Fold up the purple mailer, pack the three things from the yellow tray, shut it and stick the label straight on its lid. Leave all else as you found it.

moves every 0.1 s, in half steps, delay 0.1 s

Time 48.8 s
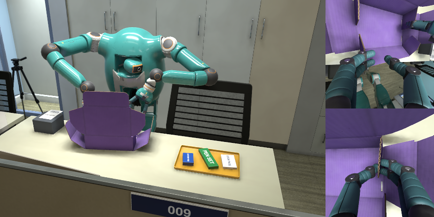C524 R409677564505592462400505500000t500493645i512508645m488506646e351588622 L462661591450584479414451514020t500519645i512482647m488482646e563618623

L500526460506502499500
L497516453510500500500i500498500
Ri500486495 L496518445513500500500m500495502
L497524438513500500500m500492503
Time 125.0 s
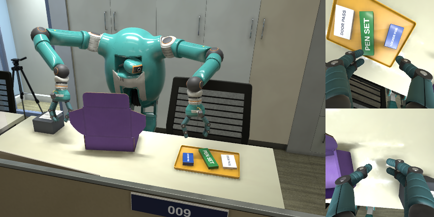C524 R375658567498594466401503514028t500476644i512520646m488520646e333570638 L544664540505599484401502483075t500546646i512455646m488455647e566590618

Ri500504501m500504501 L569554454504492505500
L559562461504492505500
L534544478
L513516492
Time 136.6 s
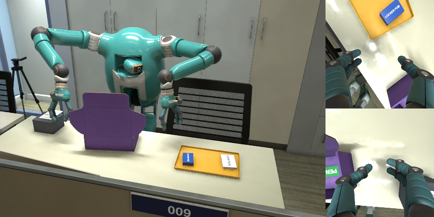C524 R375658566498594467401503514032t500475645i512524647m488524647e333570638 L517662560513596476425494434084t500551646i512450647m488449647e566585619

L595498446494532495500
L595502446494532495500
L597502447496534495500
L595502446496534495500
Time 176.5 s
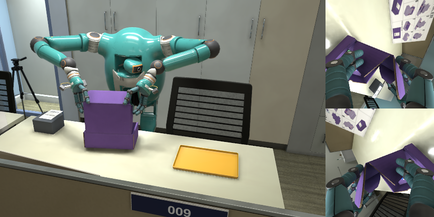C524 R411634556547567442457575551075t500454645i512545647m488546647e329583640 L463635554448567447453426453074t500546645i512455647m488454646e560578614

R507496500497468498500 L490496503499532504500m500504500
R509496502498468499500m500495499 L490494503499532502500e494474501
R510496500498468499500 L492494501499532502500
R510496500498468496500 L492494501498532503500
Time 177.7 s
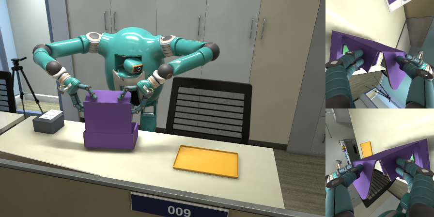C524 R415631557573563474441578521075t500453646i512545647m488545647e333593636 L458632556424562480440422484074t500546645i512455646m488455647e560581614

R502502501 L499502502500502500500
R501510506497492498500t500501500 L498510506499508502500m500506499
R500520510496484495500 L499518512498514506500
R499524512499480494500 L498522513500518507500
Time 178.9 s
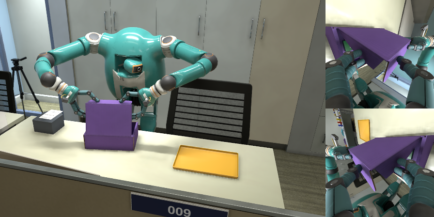C524 R415640565582557500443582499077t500451645i512547646m488542647e337604634 L458641564419558506442418505076t500548645i512452646m488456646e559595612

R501528536498472519500i500496501 L501526536496526482500i500505501
R499530539491488526500t500507501i500495501 L503528540487512478500t500497500
R499530539482504527500t500507500 L504528538480496477500i500505500e519458512
R497524530482512521500t500505500i500497500m500498500 L506520532480488483500i500505500
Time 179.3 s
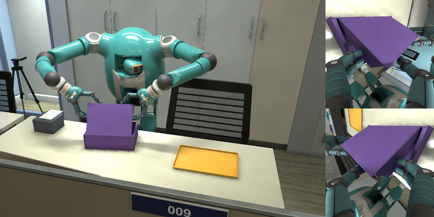C524 R415646573572570504432572486076t500452646i512546647m488545647e335601635 L459647572429570509432429518076t500548645i512454647m488455646e559591612

R497518520484514515500t500507500i500496500m500495500 L503516522484488488500t500496501i500505500
R498516516486514512500e474474525 L502514517486488489500
R498514516487512510500t500507500i500496500e477474520 L504510515487488490500
R497506510491508508500t500507500i500496500m500496500e486484512 L503504510492492494500
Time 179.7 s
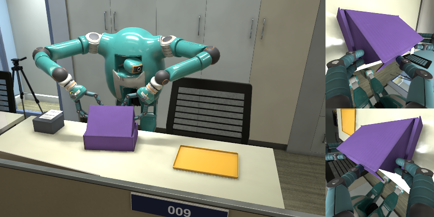C524 R414649577566575491425565485072t500454646i512544647m488542647e330598640 L460650576434575496426436520073t500546646i512457647m488455646e561586614

Rt500505500 L500504503497496498500i500498500
Rt500503500i500499500m500499500
Rt500502500i500501500 Li500497499
Rt500501500m500501500 L504498498t500498499
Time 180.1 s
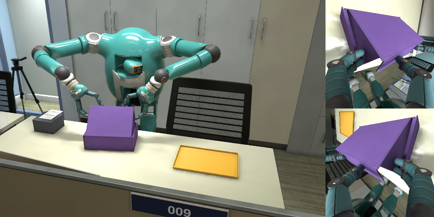C524 R414649578564576488423562485068t500456646i512541647m488540647e328596641 L460650577436576492424438519072t500546646i512457647m488455646e562584615

Ri500502500 L518480499504492498500
Rt500501500 L530460500508484493500i500499500
Rt500499500i500503500m500505500 L527456500512476491500t500501500
R498504499 L519466502513470490500t500502500
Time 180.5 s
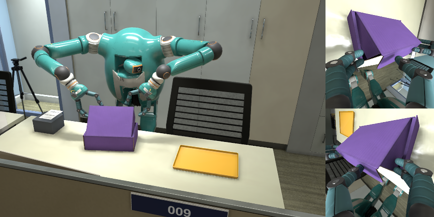C524 R414649578564576488423562485071t500454646i512543647m488541647e328596641 L465644577440579489420440508071t500544645i512455646m488455646e565579618

L513470502514468488500
L512468504516468489500e493464502
L511468506516468489500t500501500
L508468503514468488500
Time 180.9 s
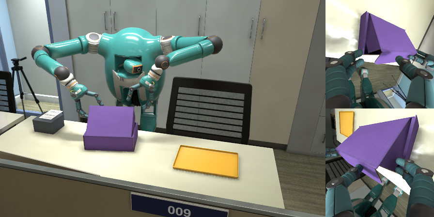C524 R414649578564576488423562485075t500453645i512545647m488545647e328596641 L468638578448584485417447485073t500545645i512455646m488455646e564573618

Rt500502500 L505470504514468488500
L499470502516468489500
L487474500516468489500
L477482498513468490500
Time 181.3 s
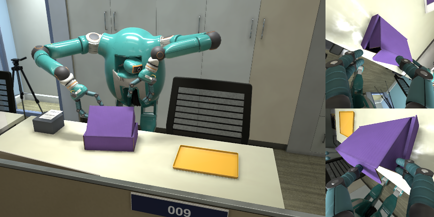C524 R414649578564576488423562485075t500453645i512545647m488545647e328596641 L468631578461591484420458457074t500546645i512455646m488455646e560566616

Rt500503500 L468494496514468488500
L466502495516468489500
L465506494516468489500e442488467
L466508495513470490500e440486470
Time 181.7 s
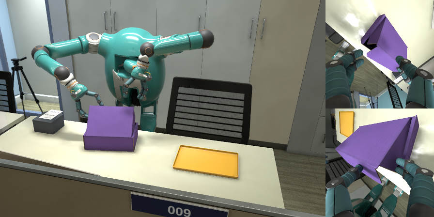C524 R414649578564576488423562485075t500453645i512545647m488545647e328596641 L462630577471595486429469437074t500546645i512455646m488455646e551565610

L465510497513470490500
L465510497516468489500
Rt500503501 L466508495514468488500
L468512496514468488500
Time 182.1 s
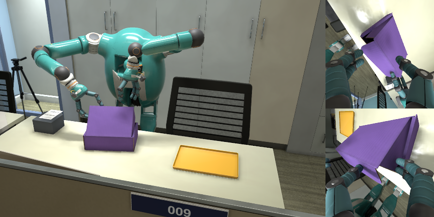C524 R414649578564576488423562485075t500453645i512545647m488545647e328596641 L455633577484598492446484417074t500546645i512455646m488455646e535562603

Rt500504501 L468512496513468490500
L467512498514468491500
Rt500504500 L468514496514468491500
L468514496514470488500
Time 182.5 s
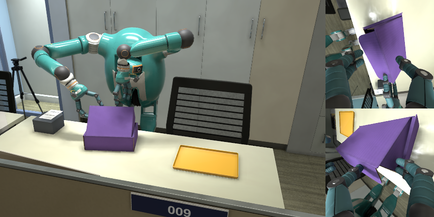C524 R414649578564576488423562485074t500454646i512545647m488545647e328596641 L448635576493600500467497406074t500546645i512455646m488455646e522563599

L468514499514470488500
R497502498 L468518499513470490500
R485488496 L471542498509478494500
R468472489499502502500 L474564498505488496500
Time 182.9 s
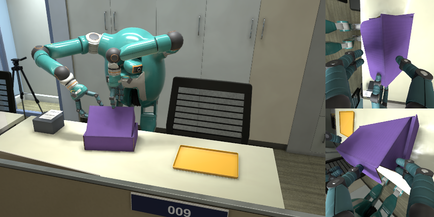C524 R413648578564576488423562485074t500454646i512545647m488545647e328595642 L441641576500600509487508401074t500546645i512455646m488455646e510567597

R458456466499502502500 L484546498
R457450441499502502500 L494516498
R467460418499502502500t500498500
R479480404498502503500
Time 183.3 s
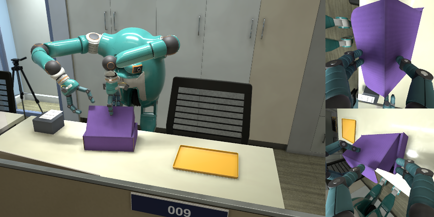C524 R404639566563576486422561486071t500457646i512545647m488545647e330593639 L439646576501600509489509401075t500546645i512454646m488455646e507571596

R498504402
R518520406499504502500t500498500 Li500502500
R547532423498504503500
R573536445
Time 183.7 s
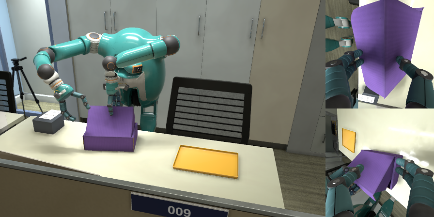C524 R406640548562577485422561487074t500454646i512545647m488545647e341595628 L439647576501600509489509401075t500546645i512454646m488455646e507571596

R593538462498502503500
R598538473496504502500
R598536476496504502500 Li500503501
R595538476
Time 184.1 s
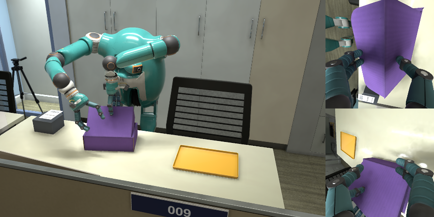C524 R428649539560578482420559487074t500454646i512545647m488545647e361600617 L439647576501600509489509401075t500546645i512454646m488455646e507571596

R594542478498502503500 Lt500499501
R585552486
R556570505496504502500
R526586519
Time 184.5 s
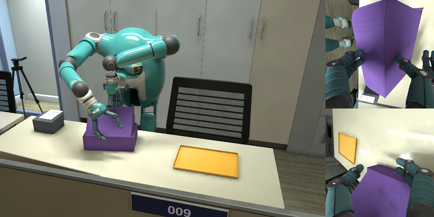C524 R446661537559579480419557487074t500454646i512545647m488545647e376605614 L439646576501600509489509401074t500546646i512455647m488455646e507571596

R505558516e497524508 Li500502500
Lt500499500
Li500502499
Lt500499499
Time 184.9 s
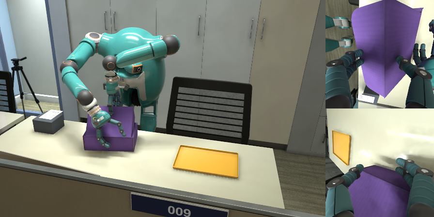C524 R446668539558578479419557487074t500454646i512545647m488545647e375608615 L439647576501600509489509401074t500546646i512455647m488455646e507570596

R500502500 Lt500501499m500501500
R500500500 L498500499i500499500m500510500
R500500503 L498500493t500494500i500505500m500505500
R498500506 L497500490503498500500
R498500506 L498504489506498499500
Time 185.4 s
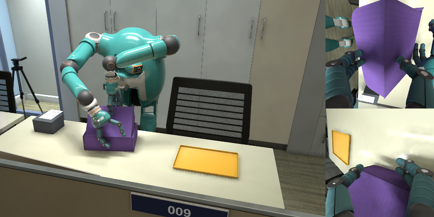C524 R446669539558578479419557487074t500454646i512545647m488545647e375609615 L439647576501600509489509401072t500546645i512456646m488459646e507571596

R499500504500498500500 L499510492499500502500t500494500i500506500m500505500
L498514496486500502500i500507500m500506500
L500516500476500502500t500496500i500508500m500507500
L500518500470500503500t500496500i500508500m500507500
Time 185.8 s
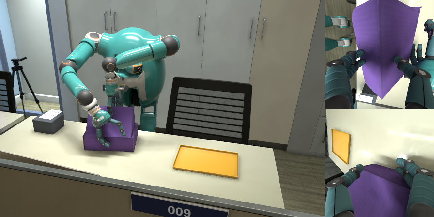C524 R446669540559579480419557486074t500454646i512545647m488545647e374608615 L439648574500600507490507401063t500540645i512459646m488460646e507571596

L500518500470500503500t500496500i500508500m500507500e508476506
L500516497473500502500t500496500
L498514496476500502500t500495499i500507499m500506499
L499514494482500501500t500495499
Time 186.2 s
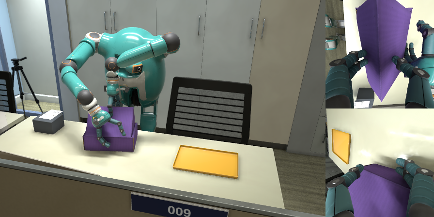C524 R446668540559578480419557486074t500454646i512545647m488545647e374608615 L438651573498599484490484402053t500536645i512465647m488466646e508566597

L501510496486500502500
L500508497490500503500t500498500i500505500
L500508500m500503500
L498506499497500500500
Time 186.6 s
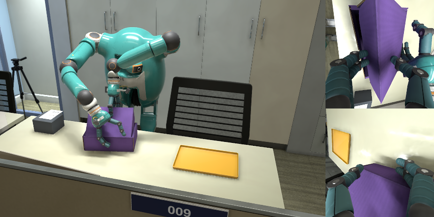C524 R446669540558579480419557486074t500454646i512545647m488545647e374608615 L439652573497597476490476404048t500533644i512467646m488469646e508566597

hold
Li500503500
hold
Rm500500499 L500512503490500500500
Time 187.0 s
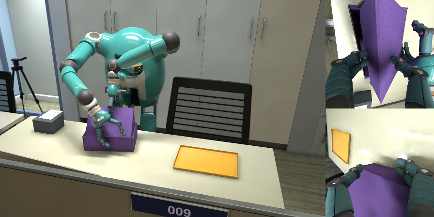C524 R446669540558579480419557486074t500454646i512545647m488545647e374608615 L439653573497597475490475404047t500533645i512467646m488469646e508566597

L500524513477500500500
L500534517470500500500t500496500i500505500m500504500
L500538517467500501500
L499534514472500501500
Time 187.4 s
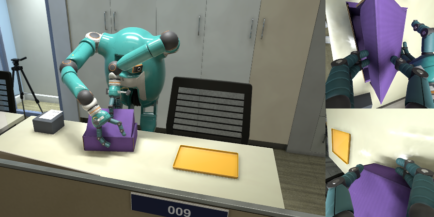C524 R446668540558579480419557486074t500454646i512545647m488544646e375608615 L439657576498591459490459409046t500532645i512468646m488470646e504566597

Rm500501500 L500528507482500501500m500502500
L500520500494500501500t500498500i500503500m500501500e488508499
L499512494507500500500t500499500i500502500
L500508490514500501500t500501501m500501500
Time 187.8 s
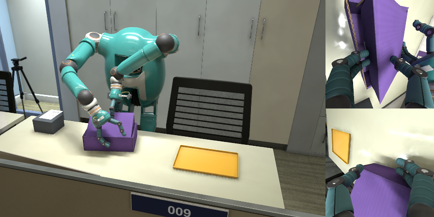C524 R446669540558579480419557486074t500454646i512545647m488545646e374608615 L439662577497587450490450414046t500532645i512468647m488470646e502568597

L500506490516500499500m500501500
R500502500m500501501 L500506490516500499500i500503500m500501500
L500506493517500500500i500504499m500502499
L500506493t500497500i500506499m500504499
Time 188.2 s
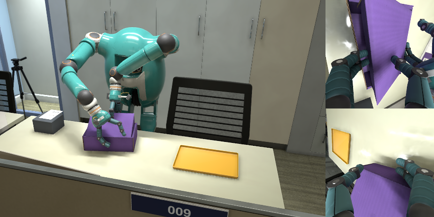C524 R446668540559579480419557486075t500454646i512545647m488546647e374608615 L438662576497592460490460409050t500534645i512466647m488468647e504569597

L501506496t500495499i500508498m500506499
L500506497503500500500
Rm500499500
hold
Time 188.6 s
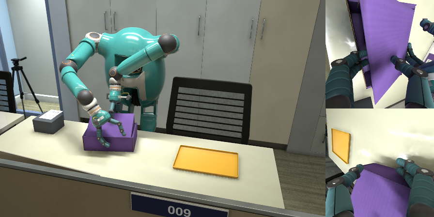C524 R446669541558579480419557486075t500454646i512545647m488546647e374608615 L438663576497593463490463408048t500533645i512467647m488468647e504569597

hold
R479460494 L501508506516500499500t500498500i500504499m500503499
R456422489500502500500m500499500 L502510511528500499500t500499500i500501500m500501500
R439410492499504504500 L502512511534500498500t500501500i500498500m500498500
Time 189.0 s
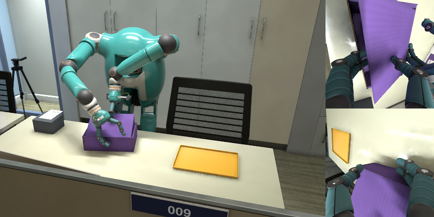C524 R443663540558579480419557486075t500454646i512545647m488546647e370604615 L438663576497595469490469405049t500534645i512467646m488469646e505570596

R434430505502502511500 L501514508534500498500t500501500i500497500m500497500
R427460518503504522500 L501514506534500498500t500501500i500498500m500498500
R426488529506506532500 L500512503535500496500t500499500
R427500535508506536500 L500514503535500496500
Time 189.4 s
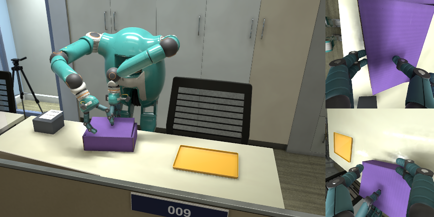C524 R428651542548586479412546489074t500454646i512545647m488545647e359593617 L438665578499600492490492401057t500539645i512463647m488465647e506576595

R427504535507506538500 L502516501534500498500
R427506535507508538500 L500518500532500497500t500497500
R425506537505508536500 L500518497528500496500
R425508537507506538500 L500520503518500499500t500498500
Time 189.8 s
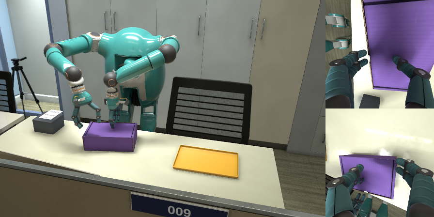C524 R411652550521596482402521496074t500454646i512545647m488545647e354584620 L438666578501599514490514402056t500537645i512463647m488465647e503582595

R429510535508506536500 L501516508
R441506529506506529500 L502480511
R454502521503504522500 L501442508
R474498511502502514500 L499442502t500500501m500498500
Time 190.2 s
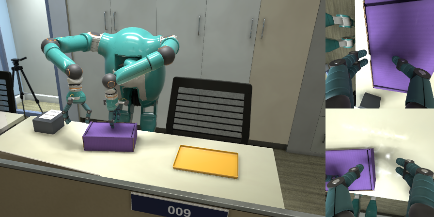C524 R398654557499599485400499501074t500454646i512545647m488545647e351581621 L439665579501598519490519402055t500536644i512463647m488465647e503582595

L500476503t500501501
hold
Lt500501500
hold
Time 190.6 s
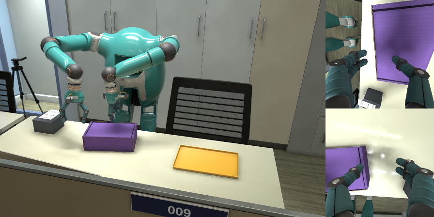C524 R394654558493599486400493502074t500454646i512545647m488545647e351580622 L439658579501598520490520403057t500537645i512463647m488464647e504578595

hold
R502500501
R502500501 L499500502
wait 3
B497500496
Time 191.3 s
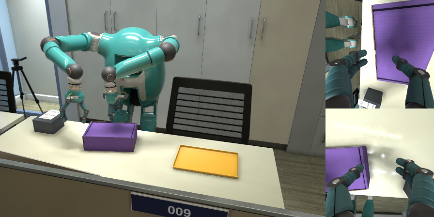C524 R394654558493599486400493501074t500454646i512545647m488545647e351580622 L438658579501598520490520403057t500537645i512463647m488463647e504578595

B489502484
B477505467
B465508451
L502496507500500500500 B457511440
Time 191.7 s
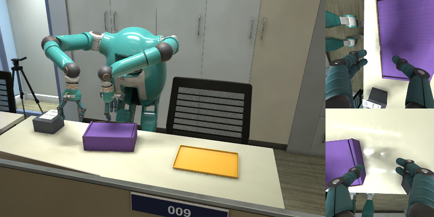C524 R387654568492599487401493508074t500454646i512545647m488545647e349580631 L432658586503598520484521404057t500537645i512463647m488463647e500578597

B453512434
B453512433
B457511438
B463510447
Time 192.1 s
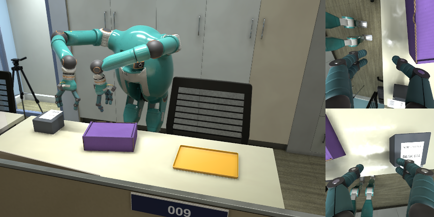C524 R372654603489599488404493528074t500454646i512545647m488545647e347580670 L420658611507598520465521409057t500537645i512463647m488463647e488579608

L500502497 B472507460
B484504476
hold
hold
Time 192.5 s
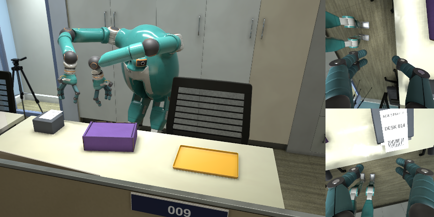C524 R367653622488599489408493537074t500454646i512545647m488545647e349580696 L415657626509598518456520413057t500537645i512463647m488463647e482578617

hold
hold
hold
hold
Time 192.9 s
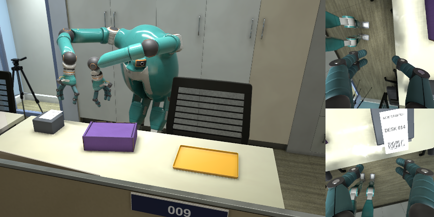C524 R367654621488599490407493537074t500454646i512545647m488545647e349580695 L415658625509598519456521413057t500537645i512463647m488463647e482579616

hold
R492504507493512492500t500501500i500498500m500498500 L529500467t500503500i500498500m500498500
R488506516486522485500t500510500i500489500m500490500 L561496435t500511500i500489500m500489500
R484506521482526481500t500511500i500488500m500488500 L573496422t500519500i500481500m500481500
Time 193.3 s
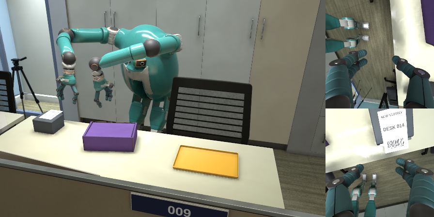C524 R365654623492599486411500545070t500456646i512542647m488543647e346580700 L421657618509598519456521413062t500540645i512461647m488461647e488578614

R487508520482526481500t500511500i500488500m500488500 L572498424500502500500t500526500i500475500m500475500
R484508521482526481500t500512500i500488500m500488500 L565498429498510499500i500479500m500478500
R486508519483526482500t500512500i500488500m500488500 L558498436496518499500t500513500i500485499m500485499
R486508519483526482500t500504499i500497499m500497499 L552498444494528501500t500508499
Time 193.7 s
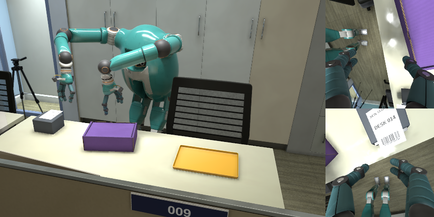C524 R363656627502596473422518560041t500470646i512528647m488528647e339582711 L436657602510598517450519416113t500565646i512435647m488435647e500578611

R487508520482526481500t500514496i500489497m500489497 L548498449494534501500t500505500
R487508520482526481500t500503499i500498499m500497499 L546498452494534501500i500499500
R484508521483526482500t500514496i500490498m500489498 L547498450492534501500t500500501
R486508519483526482500t500498501i500501501m500500501 L547498450492536501500t500499500
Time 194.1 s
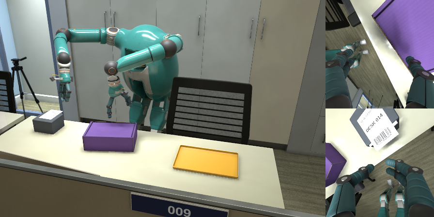C524 R360658631507591459439536571025t500479644i512521645m488521645e335584723 L446656591512599509430515430121t500570646i512432646m488432646e507577610

R487508520482526481500t500505499i500496500m500496500 L547498450493536500500
R487510520482526481500t500494503i500503502m500503502 L547498450494536501500
R486510519483526482500t500496502 L547498450494536501500
R487512518483526482500i500503501m500503501 L547498450493536502500e534490501
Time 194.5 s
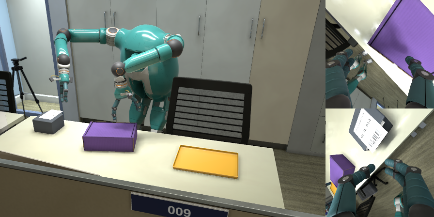C524 R357659634510585448458551575023t500480645i512520646m488520646e332586731 L455656581512599503415512448120t500569645i512432647m488432646e513577609

R485512516483526482500 L547498450492536501500
R486516512482526481500e497510535 L547498450493536500500
R487518508482526481500 L549500451493536500500
R490520500483524482500 L549498451493534502500
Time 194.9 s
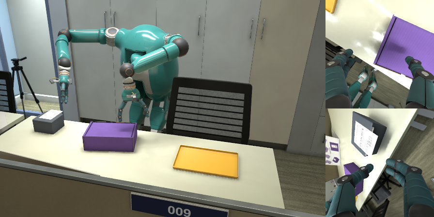C524 R354662637509574434483567572028t500477646i512522647m488522647e331589741 L467656569511599493403509476120t500569645i512432647m488432646e522576610

R491520496483526482500 L547498450493534502500
R493520490482526481500 L542498454494532501500
R494520485483526482500 L536498462496528499500
R492528474486522485500 L521498478497516500500
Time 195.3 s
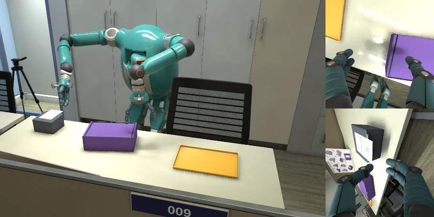C524 R352666635505566425503575566028t500477646i512522647m488522647e331597745 L475655560508599488400507497120t500569645i512432647m488432646e528576610

R491534468488518489500
R492524477
R497508490
hold
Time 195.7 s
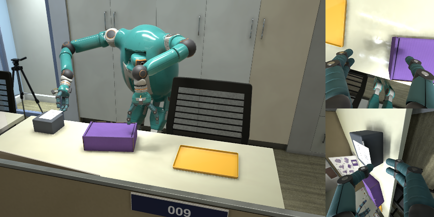C524 R351671629501560420515579560028t500477646i512522647m488522647e333610744 L477655558507599486400507501120t500569645i512432647m488432646e530576611

R502500501500500500500
R500502497t500505500i500495500m500495500
R491502478m500494500e500496477
R485500456500502500500t500505500i500495500e501496458
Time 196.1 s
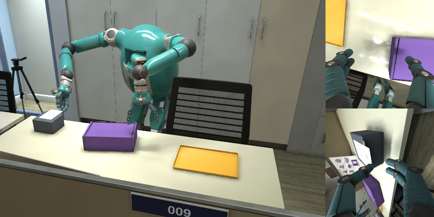C524 R351671629501560420515579560025t500479646i512520647m488520647e334610744 L477655558507599486400507501120t500569645i512432647m488432646e530576611

R485500449t500505500i500494500m500494500e505498454
R488500456t500505500i500495500m500494500
R494498475t500505500i500494500m500494500
R498502493t500505500i500494500m500494500
